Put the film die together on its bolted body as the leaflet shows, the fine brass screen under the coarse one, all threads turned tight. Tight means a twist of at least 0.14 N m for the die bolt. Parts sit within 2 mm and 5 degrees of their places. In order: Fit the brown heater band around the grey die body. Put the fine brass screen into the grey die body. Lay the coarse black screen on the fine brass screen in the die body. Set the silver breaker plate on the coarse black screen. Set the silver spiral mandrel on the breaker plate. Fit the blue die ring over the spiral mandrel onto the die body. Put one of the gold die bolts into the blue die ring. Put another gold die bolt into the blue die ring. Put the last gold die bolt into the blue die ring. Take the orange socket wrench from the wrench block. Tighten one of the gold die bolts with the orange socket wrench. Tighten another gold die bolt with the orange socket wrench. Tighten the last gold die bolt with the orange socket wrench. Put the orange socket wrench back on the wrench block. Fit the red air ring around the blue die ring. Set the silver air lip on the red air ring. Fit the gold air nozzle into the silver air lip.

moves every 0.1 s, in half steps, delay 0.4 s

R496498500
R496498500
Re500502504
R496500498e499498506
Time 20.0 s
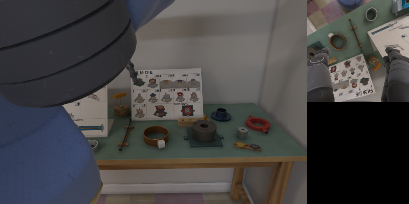C524 R457566479500600500412500547152t500408677i515590678m485590678e538447413

Re501496508
Re501496510
Re501494510
Re501492510
Re501490510
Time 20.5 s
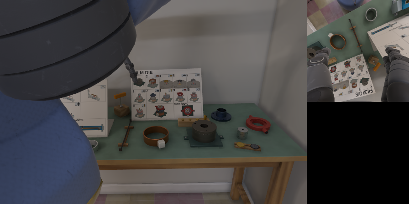C524 R456567479499600500412499547152t500408677i515590678m485590678e538446414

Re501490510
Re499490510
Re499490510
Re501490510
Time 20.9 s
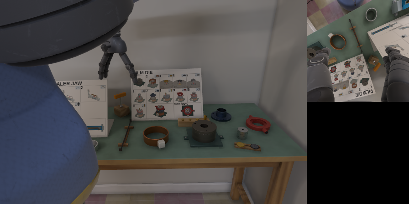C524 R457567479500600500412500547152t500408677i515590678m485590678e538443416

R498498498e501490510
Re499492508
Re499496506
R496496500
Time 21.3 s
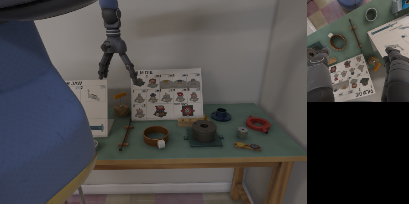C524 R456567479500600500412500547152t500408677i515590678m485590678e538440418

hold
hold
hold
hold
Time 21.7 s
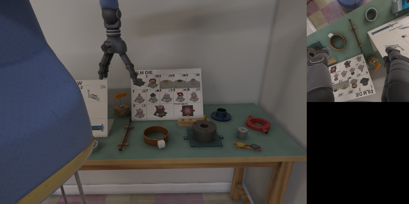C524 R457567479499600500412499547152t500408677i515590678m485590678e538438419

R498498498
R500498496 B500500501
R505498494 B501501503
R511498491500502500500 B502502505
R517498487500504500500 B502503507
R523498484500504500500 B503504510
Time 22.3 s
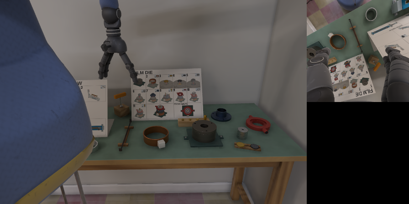C524 R457566479499600500412499547152t500408677i515590678m485590678e538438419

R528498480500504498500 B504505512
R532498479500506498500 B504506514
R538498477500506500500e540496477 B505507516
R543496472500506500500 B505507518
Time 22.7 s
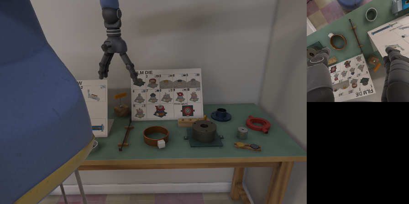C524 R457567478499600500412499547152t500408677i515590678m485590678e540438421

R545496470498508500500 B506508519
R549498466498508500500 B506509520
R551498468500508500500 B506509521
R553498466500508498500e549498468 B507509523
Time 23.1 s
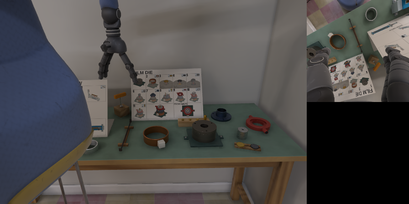C524 R456566479499600501412499547152t500408677i515590678m485590678e541437425

R555498465500508498500e549494466 B507509523
R557498465498510500500e555498463 B507509523
R557498463498510500500 B507510524
R555496463500508500500 B507510524
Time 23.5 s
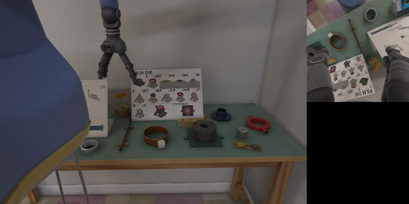C524 R456567479499600501412499547152t500408677i515590678m485590678e543437431

R553496465500508500500 B507509523
R553498466500508498500e551500464 B507509522
R553498468498508498500e547498466 B506509521
R549496470498508500500e547498464 B506508520
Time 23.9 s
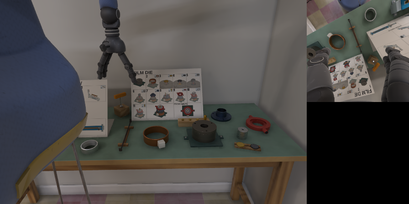C524 R455567479499600501411499547152t500408677i515590678m485590678e545437437

R543498470500506500500e545504466 B506508519
R540498473500506500500 B505507518
R536498475498506498500 B504506516
R532496479500506498500 B504506514
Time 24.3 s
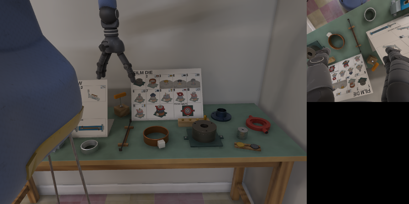C524 R454566480500600501411499546152t500408677i515590678m485590678e545436441

R528498480500504500500 B504505511
R521498484500504500500 B503504509
R517498489 B502503508
R511496491 B502502505
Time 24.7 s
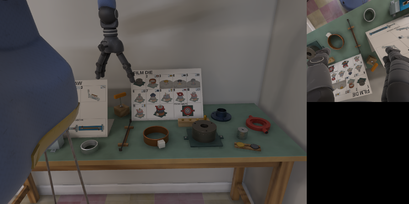C524 R453567480500600500411500546152t500408677i515590678m485590678e545437445

B501501502
hold
hold
hold
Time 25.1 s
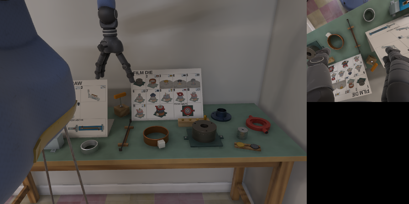C524 R452567480499600501411499545152t500408677i515590678m485590678e546437447

hold
hold
hold
hold
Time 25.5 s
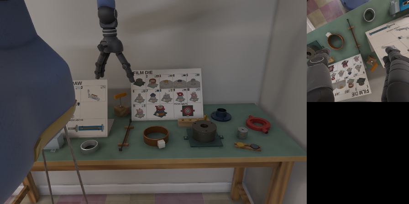C524 R453566480500600501411499545152t500408677i515590678m485590678e546437447

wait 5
R515514493t500505500i500495500m500495500
R535530487
R556548481
R568558478t500504500i500496500m500496500e553542465
R574564478t500502501i500498501m500498501e554542461
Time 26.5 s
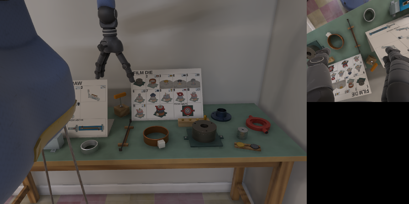C524 R453567480500600501411499545152t500408677i515590678m485590678e547438446

R574566478t500510503i500492502m500492502e556546457
R574568476t500501500i500499500m500499500e554550455
R574568478t500510502i500492501m500492501e550548454
R570574478t500497498i500503499m500503499
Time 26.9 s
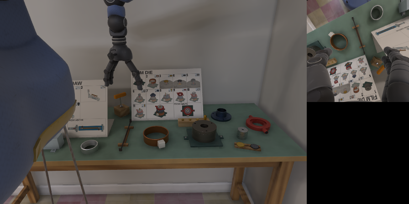C524 R466578477500600500411499545146t500415677i515583679m485583679e558446439

R564578479500500498500t500505501i500497501m500497501
R556584483t500494498i500504499m500504499
R543588486500500500500i500503499m500503499
R529584490e520572480
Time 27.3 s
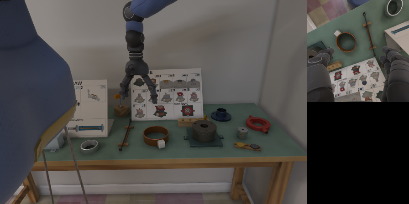C524 R483594473500600500411499545134t500422679i515578680m485578680e569457430

R515572493i500502499m500502499
R505554494
R500536496
R496516498
